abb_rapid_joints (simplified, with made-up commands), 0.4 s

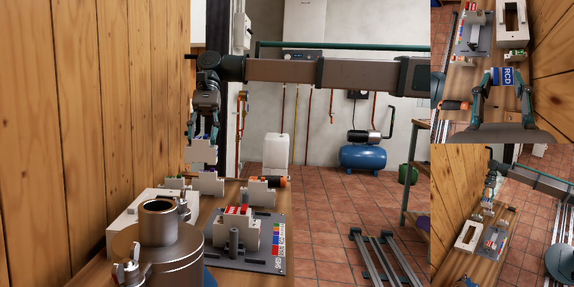R joints 4 92 168 168 40 -97 84, 831 89 143, -5 65 -76, 100 8 0, 44. Torso joints 602. Camera 629 918 309, 19 -96 -21, -98 -20 2
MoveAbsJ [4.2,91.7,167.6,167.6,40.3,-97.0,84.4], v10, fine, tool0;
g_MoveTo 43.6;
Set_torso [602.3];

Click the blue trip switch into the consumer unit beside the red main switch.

MoveAbsJ [-2.8,91.8,136.1,136.1,40.7,-91.5,91.5], v400, fine, tool0;
g_MoveTo 32.8;
